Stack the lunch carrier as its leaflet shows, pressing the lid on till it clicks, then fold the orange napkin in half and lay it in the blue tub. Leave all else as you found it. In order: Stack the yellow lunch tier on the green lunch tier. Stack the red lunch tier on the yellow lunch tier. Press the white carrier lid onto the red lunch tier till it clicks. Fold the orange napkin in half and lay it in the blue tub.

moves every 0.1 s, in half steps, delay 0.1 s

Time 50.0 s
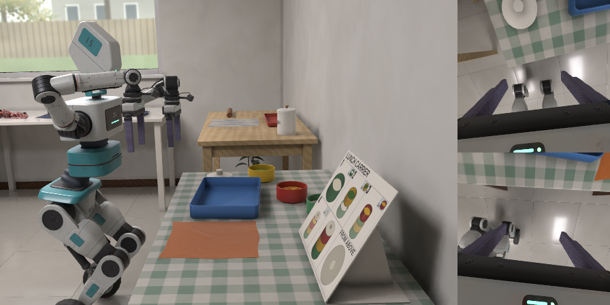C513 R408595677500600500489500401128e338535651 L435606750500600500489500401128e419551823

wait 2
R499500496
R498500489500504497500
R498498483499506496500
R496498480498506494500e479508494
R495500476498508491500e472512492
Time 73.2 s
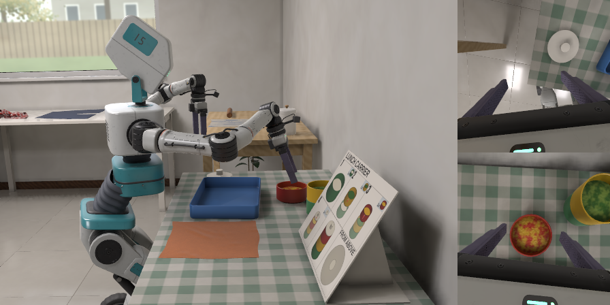C513 R557626667534594495487500401128e493582611 L462607774500600500531500405128e414558829

hold
hold
R502500499
hold
hold
R502500499
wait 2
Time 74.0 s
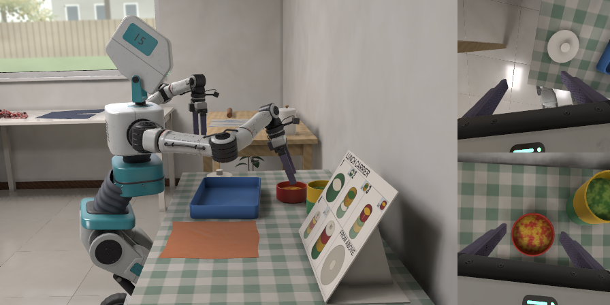C513 R557627667534594496487500401128e493582611 L462607774500600500531500405128e414558829

hold
R500518500
R499538498
R499548498
R500544500
R500540500
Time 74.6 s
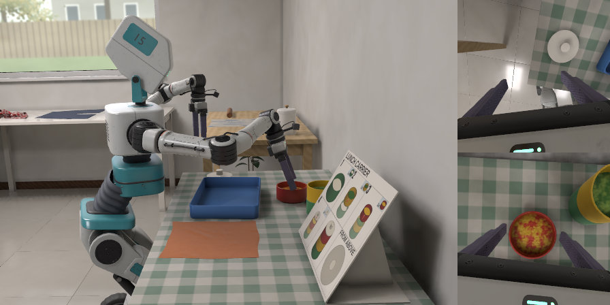C513 R557634667534594496487500401128e492586610 L462607774500600500531500405128e414558829

R500534500
R500520500
hold
hold
R500500500500500500482
hold
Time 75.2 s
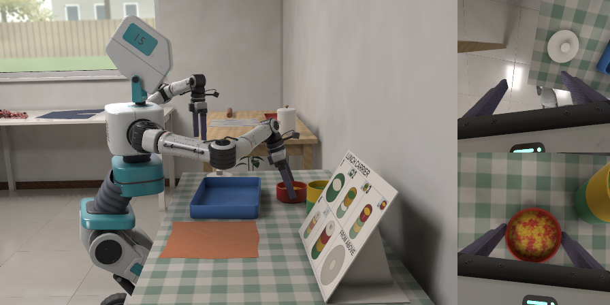C513 R557640667534594496487500401128e491588609 L462607774500600500531500405128e414558829

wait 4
R500500500500500500492
hold
hold
hold
R500476497
R502450496
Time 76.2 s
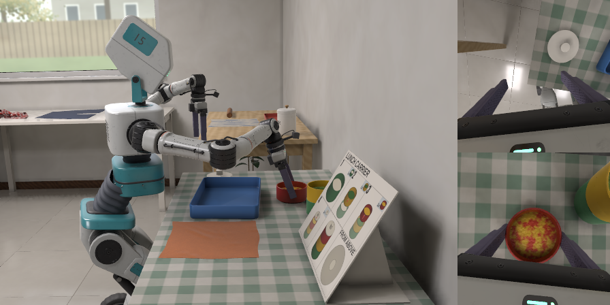C513 R557640667534594496487500401117e491588609 L462607774500600500531500405128e414558829

R508428488
R513420475
R519416464
R523414456
R526418451
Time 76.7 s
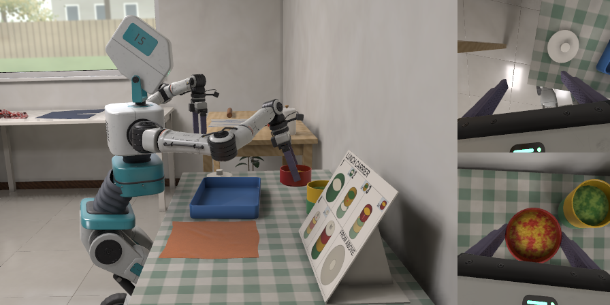C513 R561618660534594496487500401117e492579609 L462607774500600500531500405128e414558829

R529422445
R534432439
R537446430
R541472425
R542498423
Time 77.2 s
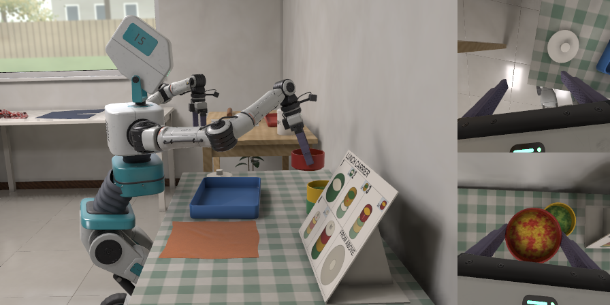C513 R571602642534594496487500401117e491571608 L462607774500600500531500405128e414558829

R540518428
R534528436
R526528448
R518522463
R510510481
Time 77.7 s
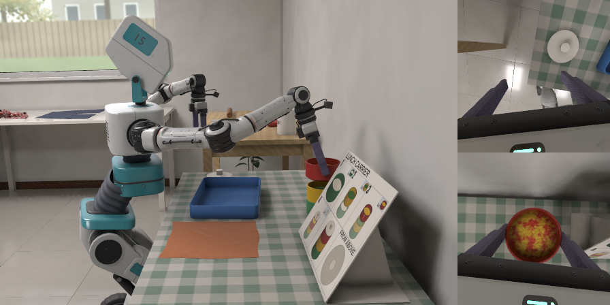C513 R579609626534594496487500401117e490573606 L462607774500600500531500405128e414558829

hold
hold
hold
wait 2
R498496504
hold
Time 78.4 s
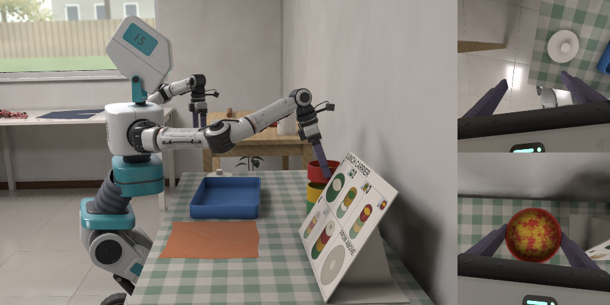C513 R580609625534594496487500401117e490573606 L462607774500600500531500405128e414558829

hold
hold
R500512500
R500524500
R499524498
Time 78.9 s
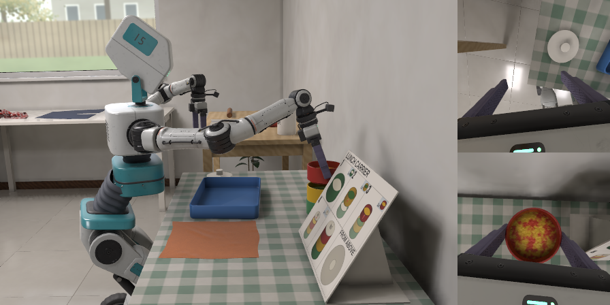C513 R580612626534594496487500401117e490574605 L462607774500600500531500405128e414558829

R499516498
R500512500
R500512500
R498508501
hold
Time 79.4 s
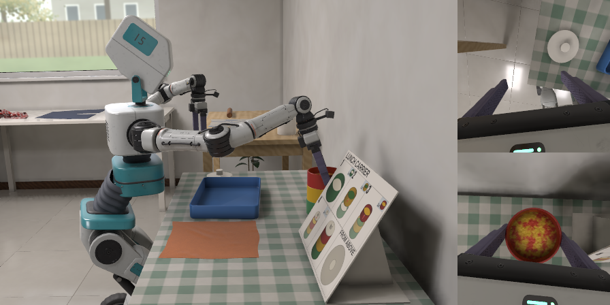C513 R580615625534594496487500401117e489576605 L462607774500600500531500405128e414558829

hold
hold
R500502500500500500511
hold
hold
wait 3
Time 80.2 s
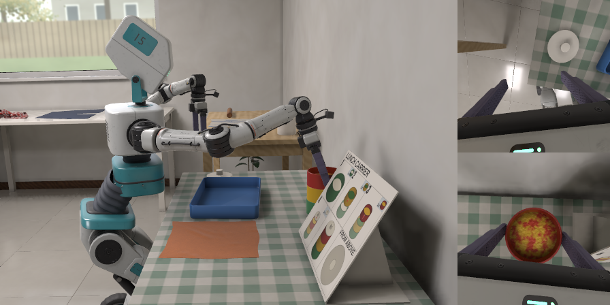C513 R579616626534594496487500401128e489576604 L462607774500600500531500405128e414558829

R502484499 L496494514
R500456500 L487484540
R495432507 L479476561
R489422515500498500500 L475472575
R474442534498496501460 L475470580
